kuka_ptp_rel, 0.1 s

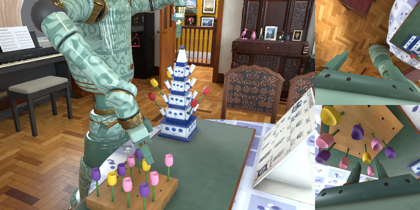R joints 56 89 -96 84 126 -37 -43, 333 -570 153, 29 17 -94, -48 88 1, 39. L joints 98 76 -83 125 -125 123 -172, 346 340 422, 0 0 -100, 1 -100 0, 110. Torso joints 441. Base. Camera 469 -1248 568, -14 93 -34, 99 16 1

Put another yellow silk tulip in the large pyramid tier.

R: PTP_REL {A1 -1.17, A2 -1.44, A3 -0.30, A4 -1.81, A5 1.74, A6 1.26, A7 -2.37}
